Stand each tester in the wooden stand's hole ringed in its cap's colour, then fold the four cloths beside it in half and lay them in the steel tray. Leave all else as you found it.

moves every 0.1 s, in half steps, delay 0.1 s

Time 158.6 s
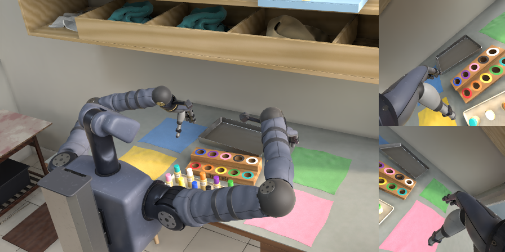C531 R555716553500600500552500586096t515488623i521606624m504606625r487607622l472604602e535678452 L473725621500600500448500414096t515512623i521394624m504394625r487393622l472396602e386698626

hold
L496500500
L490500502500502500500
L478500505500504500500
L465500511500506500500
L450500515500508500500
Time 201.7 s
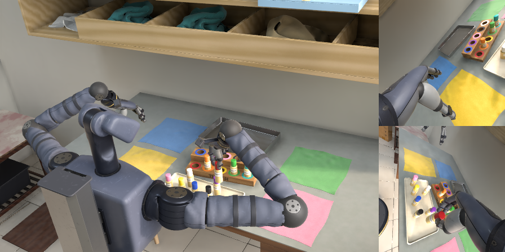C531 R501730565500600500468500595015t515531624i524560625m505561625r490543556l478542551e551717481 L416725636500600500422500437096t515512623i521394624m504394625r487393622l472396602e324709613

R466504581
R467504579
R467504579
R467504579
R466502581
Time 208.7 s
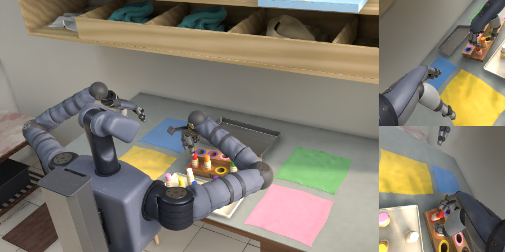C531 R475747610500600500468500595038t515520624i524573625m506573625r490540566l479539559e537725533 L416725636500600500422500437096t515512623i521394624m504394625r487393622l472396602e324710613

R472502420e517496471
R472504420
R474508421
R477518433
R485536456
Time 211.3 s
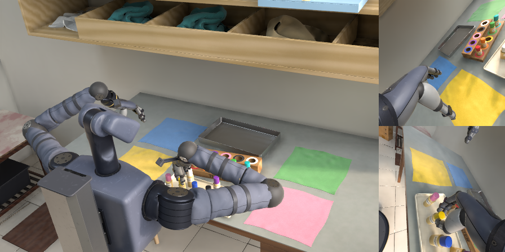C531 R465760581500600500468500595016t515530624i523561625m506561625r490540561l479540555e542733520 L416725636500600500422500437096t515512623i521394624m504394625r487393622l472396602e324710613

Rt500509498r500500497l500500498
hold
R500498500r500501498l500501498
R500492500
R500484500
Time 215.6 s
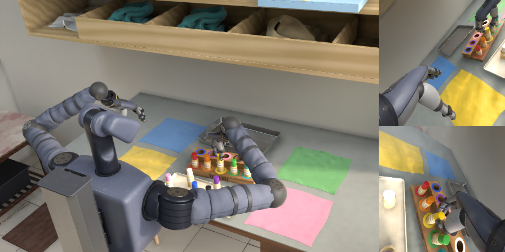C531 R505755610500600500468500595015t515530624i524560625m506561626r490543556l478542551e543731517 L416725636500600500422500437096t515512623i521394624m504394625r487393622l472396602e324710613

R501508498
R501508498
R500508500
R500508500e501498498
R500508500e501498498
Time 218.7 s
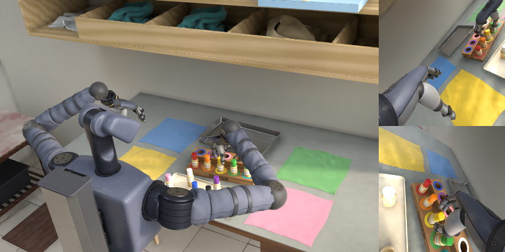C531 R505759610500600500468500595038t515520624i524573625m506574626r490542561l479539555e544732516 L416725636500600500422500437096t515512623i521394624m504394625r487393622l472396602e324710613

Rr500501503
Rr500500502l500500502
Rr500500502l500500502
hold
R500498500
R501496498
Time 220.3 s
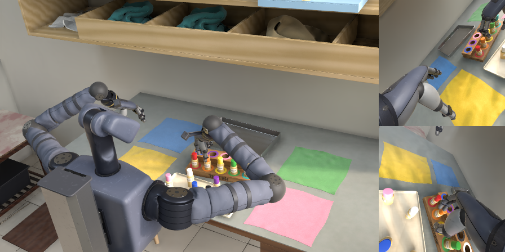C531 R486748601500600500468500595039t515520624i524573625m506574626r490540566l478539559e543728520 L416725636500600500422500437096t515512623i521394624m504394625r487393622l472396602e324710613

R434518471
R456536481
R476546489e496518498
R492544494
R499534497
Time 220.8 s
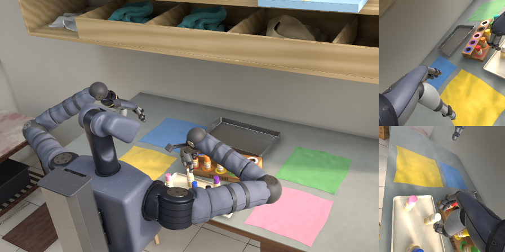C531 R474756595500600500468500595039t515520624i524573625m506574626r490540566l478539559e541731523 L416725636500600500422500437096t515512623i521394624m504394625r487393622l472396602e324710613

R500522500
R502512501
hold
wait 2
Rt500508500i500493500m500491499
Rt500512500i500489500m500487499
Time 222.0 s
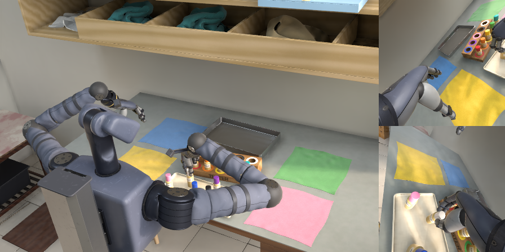C531 R474760595500600500468500595018t515530625i524562625m506563625r490540566l478539559e541734522 L416725636500600500422500437096t515512623i521394624m504394625r487393622l472396602e324710613

hold
Rr500500497l501501497
Rt500508498i500496499m499495499r500500497
Rr500500497l501500498
Rr500500497l500500498
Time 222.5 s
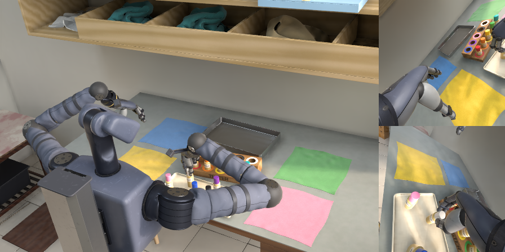C531 R474760595500600500468500595016t515531624i524562625m506562625r490540562l479540556e541734522 L416725636500600500422500437096t515512623i521394624m504394625r487393622l472396602e324710613

hold
Rr500500497l500500498
hold
R500498500r500501497l500501498
R500492500
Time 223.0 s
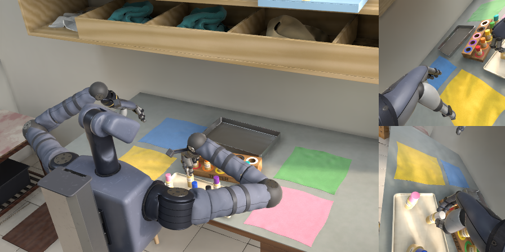C531 R474760595500600500468500595015t515531624i524561625m506561625r491540558l479540553e541734522 L416725636500600500422500437096t515512623i521394624m504394625r487393622l472396602e324710613

R500480500
R498468499t500509498i499496499m500495498r499501499l500501499
R498456499
R500442500
R502428501t500510497m500494497r500502499
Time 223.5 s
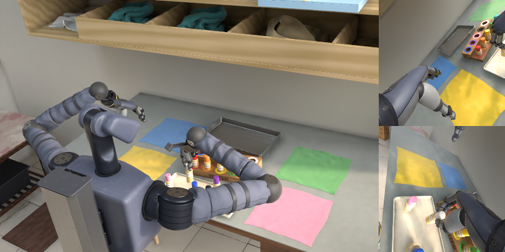C531 R473752595500600500468500595015t515531624i524561625m506561625r490542556l478542551e541731523 L416725636500600500422500437096t515512623i521394624m504394625r487393622l472396602e324710613

R500418500t500511497i499495498m500493497
R510420502t501513496i499494498
R531428509
R554450515
R575480518m500493497
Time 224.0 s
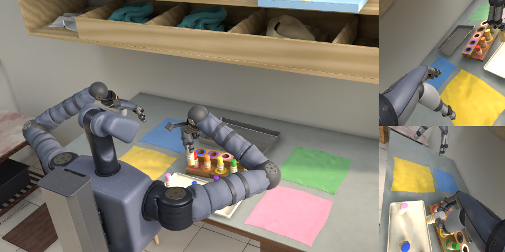C531 R478732596500600500468500595015t515531624i524561625m506561625r490543556l478542551e541720527 L416725636500600500422500437096t515512623i521394624m504394625r487393622l472396602e324710613

R585498520
R589502522
R586502523
R584504522
R586504523
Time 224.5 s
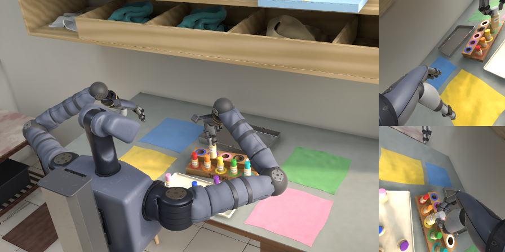C531 R501731602500600500468500595015t515531624i524561625m506561625r490543556l478542551e544720520 L416725636500600500422500437096t515512623i521394624m504394625r487393622l472396602e324710613

R586502523e505494489
R586500523
R587500521
R584506522
R582512521
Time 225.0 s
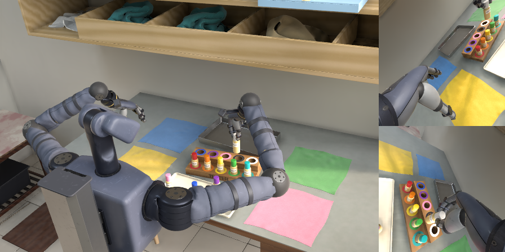C531 R525732609500600500468500595015t515531624i524561625m506561625r490543556l478542551e545720517 L416725636500600500422500437096t515512623i521394624m504394625r487393622l472396602e324710613

R567524517t500512497
R540544509
R518554504
R506546501t499508498i499497499m500495498
R500534500
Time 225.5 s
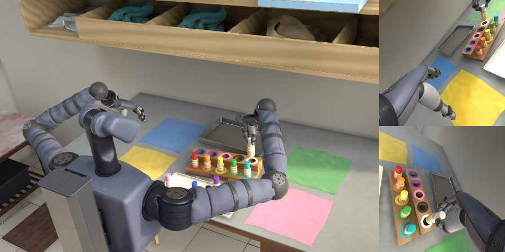C531 R538742612500600500468500595015t515531624i524561625m506561625r490543556l478542551e545723518 L416725636500600500422500437096t515512623i521394624m504394625r487393622l472396602e324710613

R500522500
R500510500
hold
R498500499
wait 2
R500500500
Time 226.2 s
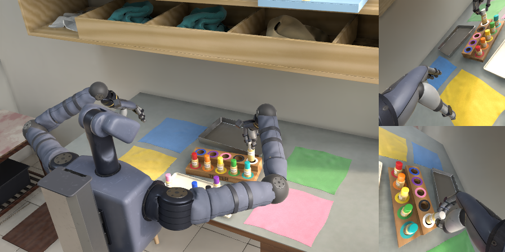C531 R538746612500600500468500595015t515531624i523561625m506561625r490543556l478542551e545726517 L416725636500600500422500437096t515512623i521394624m504394625r487393622l472396602e324710613

R503504499
R503506499
R503508499
R500508500
R500508500
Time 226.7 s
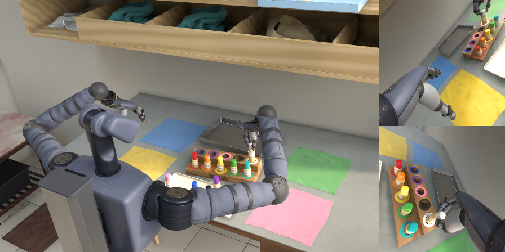C531 R539748612500600500468500595015t515531624i523561625m506561625r490543556l478542551e545726516 L416725636500600500422500437096t515512623i521394624m504394625r487393622l472396602e324710613

R500508500
R500508500
R498508499
R498508499
R501508498
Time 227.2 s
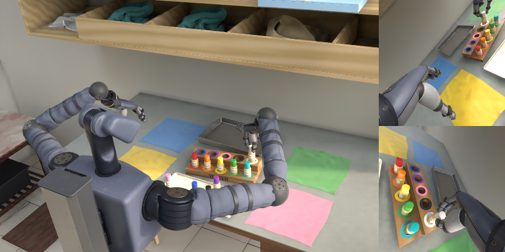C531 R538750612500600500468500595015t515531624i523561625m506561625r490543556l478542551e545728516 L416725636500600500422500437096t515512623i521394624m504394625r487393622l472396602e324710613

R501508498
R500508500
R500508500
R500508500e502496496
hold
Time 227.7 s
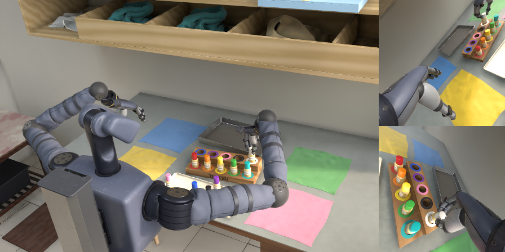C531 R538752612500600500468500595015t515531624i523561625m506561625r490543556l478542551e545729515 L416725636500600500422500437096t515512623i521394624m504394625r487393622l472396602e324710613

Rt500510497i499496499m500494497
Rt500512497m500493497
Rt500513496i499495499
R500500500
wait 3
Rt500511497
Rt500504499i500498499m500497499
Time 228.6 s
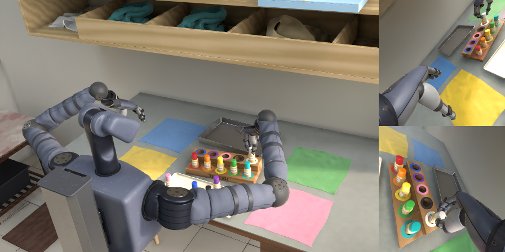C531 R538752612500600500468500595015t515531624i523561625m506561625r490543556l478542551e545728515 L416725636500600500422500437096t515512623i521394624m504394625r487393622l472396602e324710613

Rt500499500i500501500m500501500
Rt500498500i500502500m500502500
Rt500497500i500503500m500503500
Rt500496500i500504500m500504500
Rt500491500i500510500m500510500r500498504l500499503
Rt500493500
Rr500498507l501498506
Rr500500504
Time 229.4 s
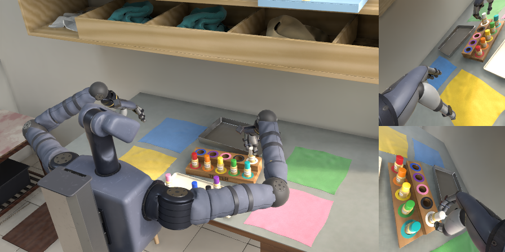C531 R538753612500600500468500595034t515522624i523571625m506571625r490542559l478541553e545728515 L416725636500600500422500437096t515512623i521394624m504394625r487393622l472396602e324710613

Ri500501500r500500504l500500503
Rr500500502l500500502
Rr500500502l500500502
Rr500500502
hold
Rr500499501
R500498500
R500492500
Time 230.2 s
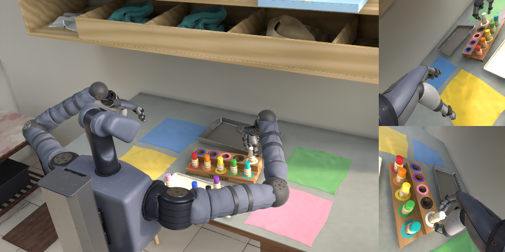C531 R538752612500600500468500595038t515520624i523573625m506573625r490541566l478539559e545728515 L416725636500600500422500437096t515512623i521394624m504394625r487393622l472396602e324710613

R500480500
R500468500
R497454497
R491446491
R471460476
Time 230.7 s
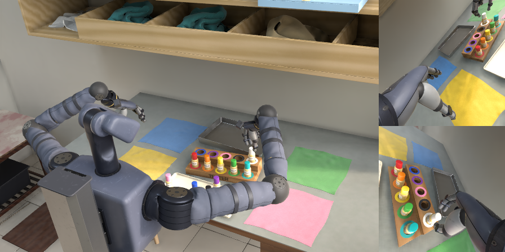C531 R538746612500600500468500595038t515520624i523573625m506573625r490540566l478539559e545725516 L416725636500600500422500437096t515512623i521394624m504394625r487393622l472396602e324710613

R451484458
R438504446
R436512443
R433514444e510506454
R433514444e508502458
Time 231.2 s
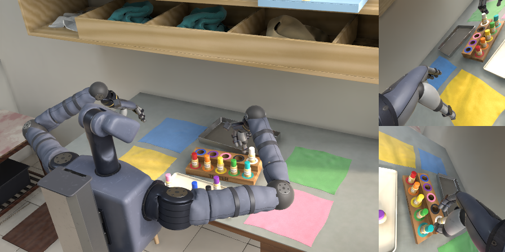C531 R525742601501600500468500595038t515520624i523573625m506573625r490540566l478539559e548726507 L416725636500600500422500437096t515512623i521394624m504394625r487393622l472396602e324710613

R433516444
R435516445
R437516446
R438520448
R452534461
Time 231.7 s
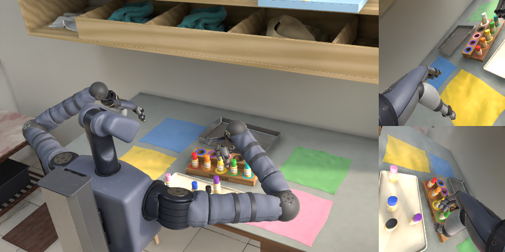C531 R507746585500600500468500595038t515520624i523573625m506573625r490540566l478539559e549727497 L416725636500600500422500437096t515512623i521394624m504394625r487393622l472396602e324709613

R471546476
R488548488
R497542497
R500530500
R500518500
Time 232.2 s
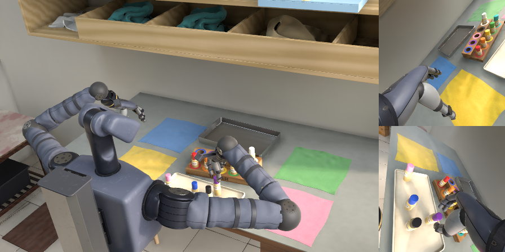C531 R500757579500600500468500595038t515520624i523573625m506573625r490540566l478539559e549731491 L416725636500600500422500437096t515512623i521394624m504394625r487393622l472396602e324709613

R500510500
hold
hold
Rt500502500i500498500m500498500
Rt500511500i500490500m500490500
Rt500512500i500489500m500489500
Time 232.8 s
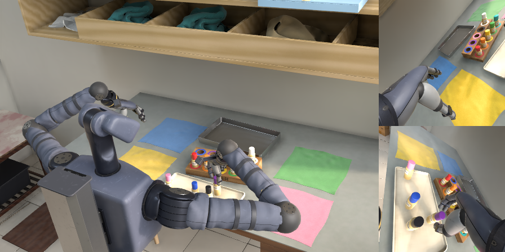C531 R500760579500600500468500595037t515521624i523573625m506573625r490540566l478539559e549732491 L416725636500600500422500437096t515512623i521394624m504394625r487393622l472396602e324709613

Rt500511500i500489500m500489500
Rt501503499i500498499m500499499
Rt501507498i500498499m500498499r500500498l501500498
Rt501512495i499497498m500496497r500500497
Rt500508497i499498499m500496498l501500497
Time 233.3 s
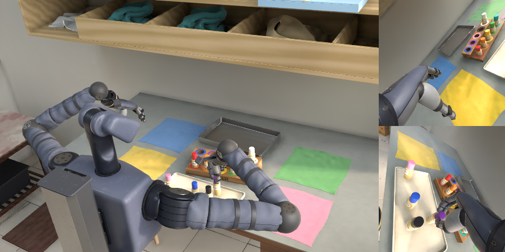C531 R500760579500600500468500595017t515531624i524562625m506564625r490540565l479539559e549732491 L416725636500600500422500437096t515512623i521394624m504394625r487393622l472396602e324709613

Rt500506498i499496499m500495498r500500497
Rt500506499r500500497l500500498
Rr500500497l500500498
Rr500500497l500501498
hold
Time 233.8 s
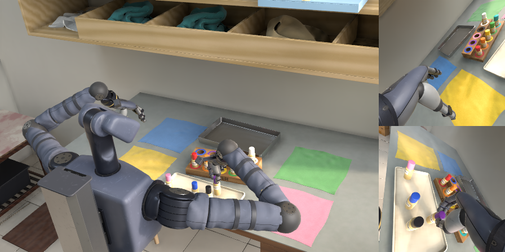C531 R500760579500600500468500595016t515532624i523561625m506563624r490540561l479540555e549732491 L416725636500600500422500437096t515512623i521394624m504394625r487393622l472396602e324709613

Ri500498500m500496499r500501497l500501498
hold
hold
R500494500t500508498i499496499m500494498r499501499l500501498
R500490500
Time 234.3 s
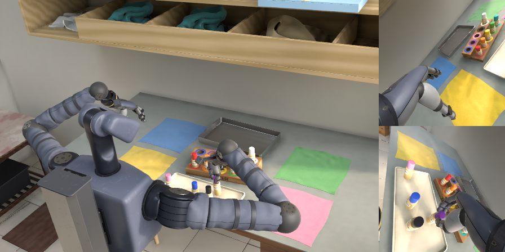C531 R500760579500600500468500595016t515532624i524562625m506563625r490541557l478541552e549732491 L416725636500600500422500437096t515512623i521394624m504394625r487393622l472396602e324709613

R500480500
R500468500i500497499r500501499
R500456500
R500446500
R500434500t500511497i499496499m500494498r500501500e504468519
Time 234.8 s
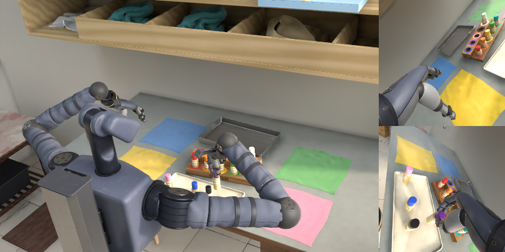C531 R500751579500600500468500595015t515532624i524561625m506563625r490542556l478542551e549730493 L416725636500600500422500437096t515512623i521394624m504394625r487393622l472396602e324709613

R500424500t500512497i499495499m500493498
R500422511t500513496
R498428525i499495498m499492497
R498452549
R499480572
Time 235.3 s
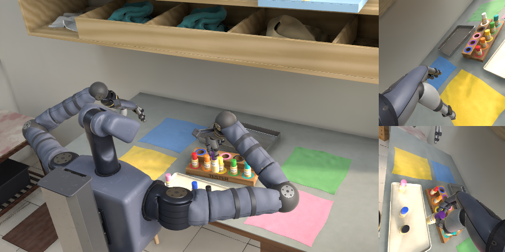C531 R499732583500600500468500595015t515532624i523561625m506563625r490543556l478542551e549721502 L416725636500600500422500437096t515512623i521394624m504394625r487393622l472396602e324709613

R498498582
R498504584
R498504584
R498502584
R498504584
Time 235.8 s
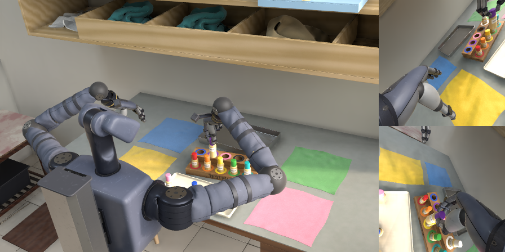C531 R499731606500600499468501595015t515532624i523561625m506563625r490543556l478542551e544720521 L416725636500600500422500437096t515512623i521394624m504394625r487393622l472396602e324709613

R498504582
R499510581
R500520574e467496549
R501534553e478506530
R500548529e491518509
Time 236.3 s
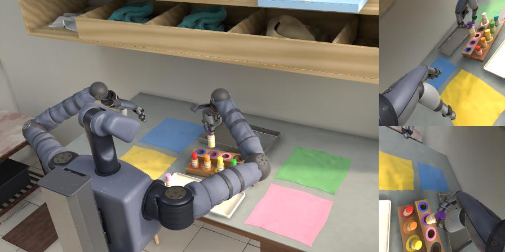C531 R498734627500600499468501595015t515532624i523561625m506563625r490543556l478542551e534718537 L416725636500600500422500437096t515512623i521394624m504394625r487393622l472396602e324709613

R502550510t500510497i500496499m500493497
R502540501t500507498i500497499m500494497
R501526498
R500516500
R500506500t500508498i499498500
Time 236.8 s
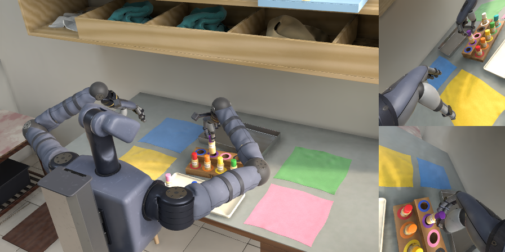C531 R498745630500600500468500595015t514532624i524561625m506562625r490543556l478542551e533724538 L416725636500600500422500437096t515512623i521394624m504394625r487393622l472396602e324710613

hold
hold
R499500497
R499502497
R500502496
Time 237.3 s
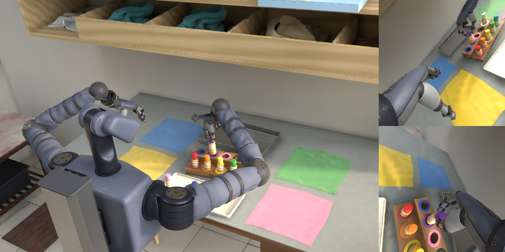C531 R498746630500600500468500595015t514531624i523561625m506562625r490543556l478542551e534724537 L416725636500600500422500437096t515512623i521394624m504394625r487393622l472396602e324710613

R501504498
R500506500
R500508500
R500508500
R500508500
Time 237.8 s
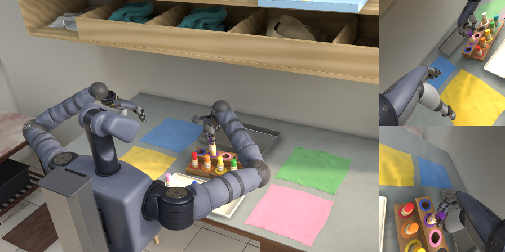C531 R498748629500600500468500595015t514531624i523561625m506562625r490543556l478542551e534725537 L416725636500600500422500437096t515512623i521394624m504394625r487393622l472396602e324710613

R500506500
R501506498
R501508498
R498510499
R498510499
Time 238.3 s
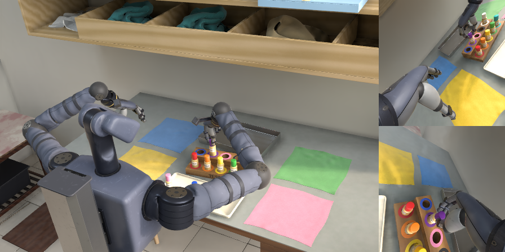C531 R498750629500600500468500595015t514531624i523561625m506562625r490543556l478542551e534726536 L416725636500600500422500437096t515512623i521394624m504394625r487393622l472396602e324710613

R500508500
R500508500
R500508500
R500506500
Rt500510497i500497499
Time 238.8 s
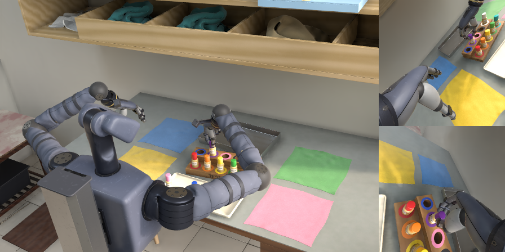C531 R498752629500600500468500595015t514531624i523561625m505562625r490543556l478542551e534728536 L416725636500600500422500437096t515512623i521394624m504394625r487393622l472396602e324710613

R500500500t500511497i500496499
hold
R500500500m500494498
Rt501511497
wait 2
Rt500506498i499498499m500496498
Rt500501500i500499500m500499500
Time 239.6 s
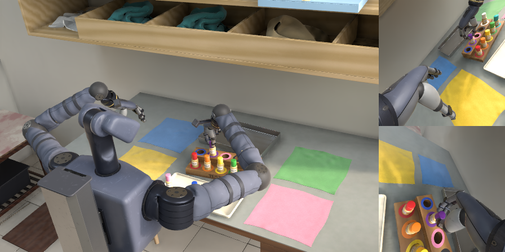C531 R498752629500600500468500595015t514532624i524560625m506563625r490543556l478542551e534728536 L416725636500600500422500437096t515512623i521394624m504394625r487393622l472396602e324710613

Rt500499500i500501500m500501500
Rt500498500i500503500m500503500
Rt500497500i500504500m500504500
Rt500493500i500509500m500508500r500499502l500499501
Rt501491500i500510500m500508500l500498504
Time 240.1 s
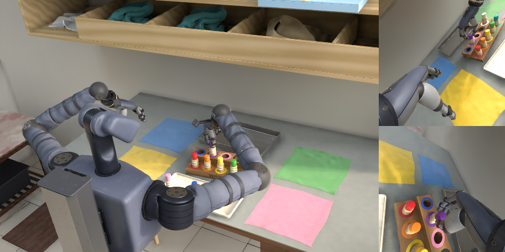C531 R498752629500600500468500595020t514529624i524563625m506566625r490543556l478542551e534728536 L416725636500600500422500437096t515512623i521394624m504394625r487393622l472396602e324710613

Rr500498506l500499503
Rm501502500r500499504l501499505
hold
Rr500500502l500500503
Rr500500502l500500502
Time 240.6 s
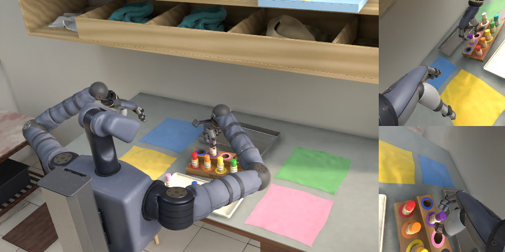C531 R498752629500600500468500595038t515521624i524573625m506573625r490541562l479540556e534728536 L416725636500600500422500437096t515512623i521394624m504394625r487393622l472396602e324710613

Rr500500502
Rr500500502l500500501
Rr500500502l501500501
R500498500
R500492500r500499501
R500482500l500499501
R500470500
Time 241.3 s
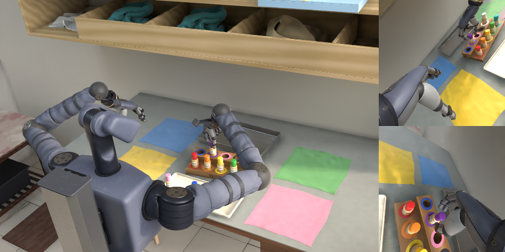C531 R498751629500600500468500595038t515520624i524573625m506573625r490540566l479540559e534727536 L416725636500600500422500437096t515512623i521394624m504394625r487393622l472396602e324710613

R499460493
R498450484
R496456465
R493482438
R493502418
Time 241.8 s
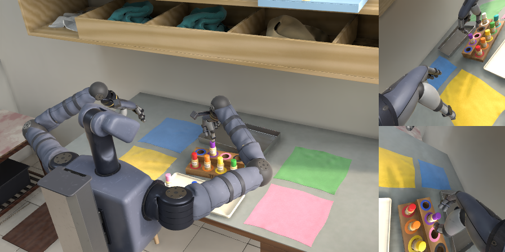C531 R497740624500600500468500595038t515520624i524573625m506573625r490540566l479539560e535723535 L416725636500600500422500437096t515512623i521394624m504394625r487393622l472396602e324710613

R491510411
R490512410
R489512412e527506435
R488512414e526502433
R489512412
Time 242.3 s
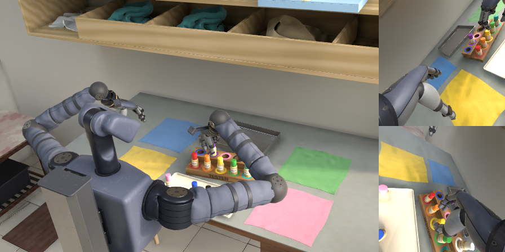C531 R495743600500600501468500595038t515520624i524573625m506573625r490540566l479539560e544726518 L416725636500600500422500437096t515512623i521394624m504394625r487393622l472396602e324709613

R491512411
R491512413
R490512415
R490514415
R491524426
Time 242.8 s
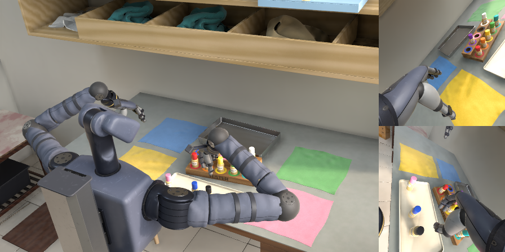C531 R492746575500600501468500595038t515520624i524573625m506573625r490540566l479539560e549727498 L416725636500600500422500437096t515512623i521394624m504394625r487393622l472396602e324710613

R494540449
R497548472
R500546489
R501536498
R500524500
